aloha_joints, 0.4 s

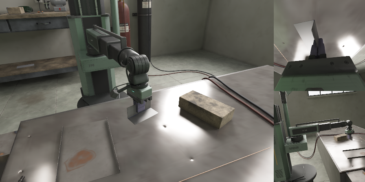R joints -3 117 117 0 -90 79, 684 39 581, 0 1 -100, -97 -25 -1, 1. Torso joints 294. Camera 1192 -172 960, -82 32 -48, 38 92 -3
[-0.059, 0.117, 0.117, 0.007, -1.566, 1.380, 0.01, 0.294]

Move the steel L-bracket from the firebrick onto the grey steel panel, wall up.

[0.092, 0.117, 0.117, 0.002, -1.567, 1.230, 0.00, 0.294]
